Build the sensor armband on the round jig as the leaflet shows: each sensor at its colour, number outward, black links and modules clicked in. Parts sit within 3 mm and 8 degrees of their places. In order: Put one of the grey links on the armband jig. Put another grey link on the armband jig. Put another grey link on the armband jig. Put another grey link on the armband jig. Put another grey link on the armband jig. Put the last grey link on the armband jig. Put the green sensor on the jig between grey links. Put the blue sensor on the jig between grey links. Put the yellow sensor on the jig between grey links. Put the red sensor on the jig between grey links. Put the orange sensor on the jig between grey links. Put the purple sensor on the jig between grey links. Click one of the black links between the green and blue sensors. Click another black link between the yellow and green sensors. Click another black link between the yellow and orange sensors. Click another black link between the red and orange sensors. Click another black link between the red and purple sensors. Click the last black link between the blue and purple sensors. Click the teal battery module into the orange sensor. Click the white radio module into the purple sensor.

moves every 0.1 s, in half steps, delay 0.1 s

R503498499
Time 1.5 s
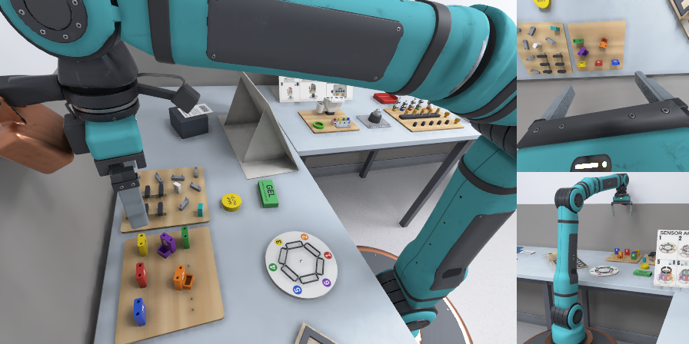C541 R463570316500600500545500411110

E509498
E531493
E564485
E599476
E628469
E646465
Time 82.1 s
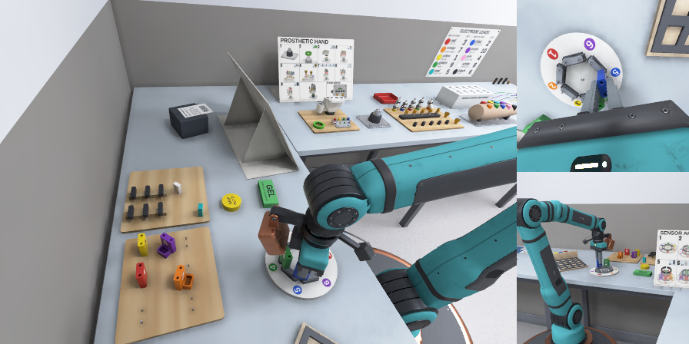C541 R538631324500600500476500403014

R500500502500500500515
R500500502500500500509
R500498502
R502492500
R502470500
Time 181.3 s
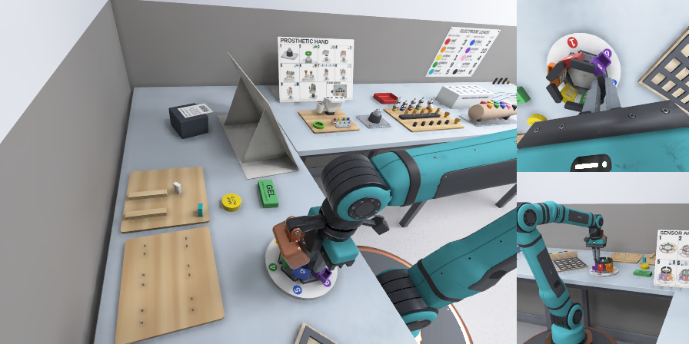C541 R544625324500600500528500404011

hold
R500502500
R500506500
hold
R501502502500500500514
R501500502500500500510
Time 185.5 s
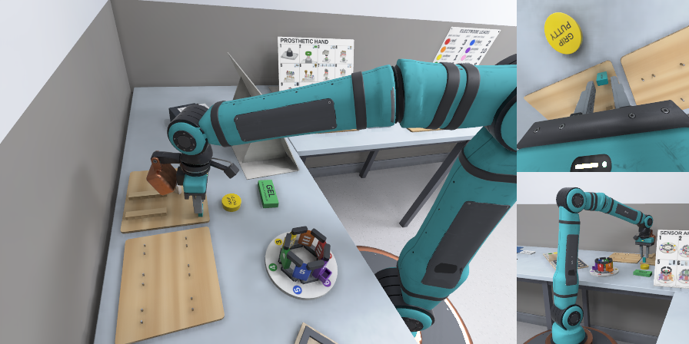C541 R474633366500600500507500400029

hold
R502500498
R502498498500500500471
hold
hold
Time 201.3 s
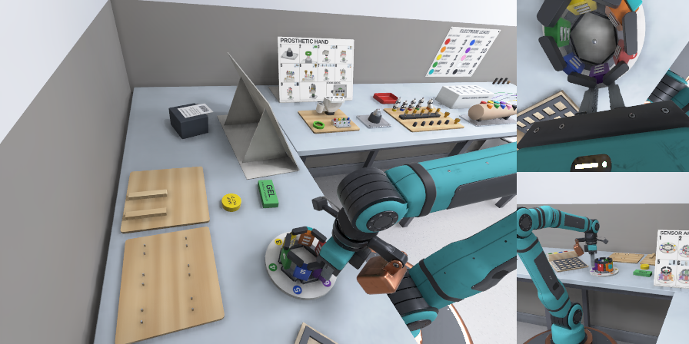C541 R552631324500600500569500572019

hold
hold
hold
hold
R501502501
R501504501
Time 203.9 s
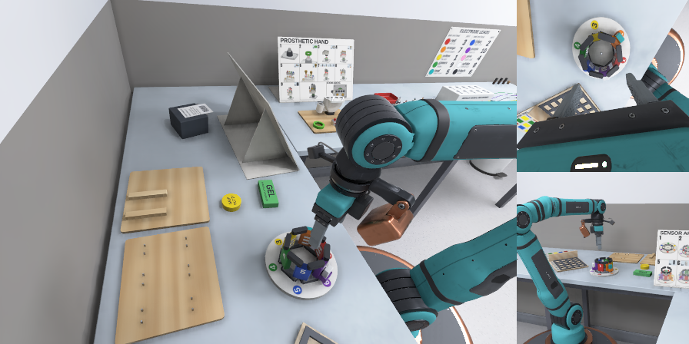C541 R545604331500600500569500572080

hold
hold
hold
hold
hold
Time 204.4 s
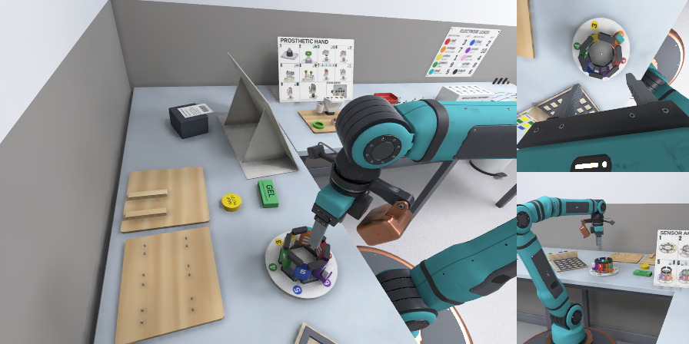C541 R545604331500600500569500572080

hold
hold
hold
hold
hold
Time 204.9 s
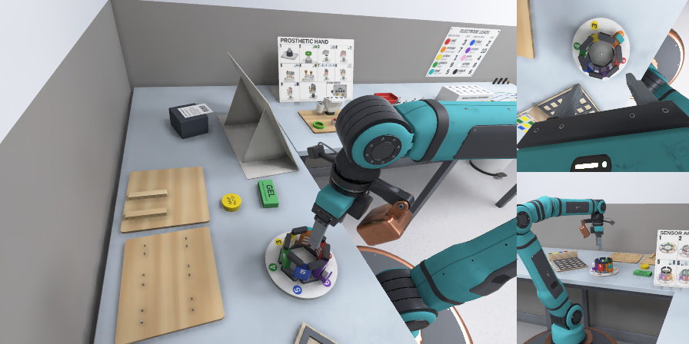C541 R545604331500600500569500572080

done
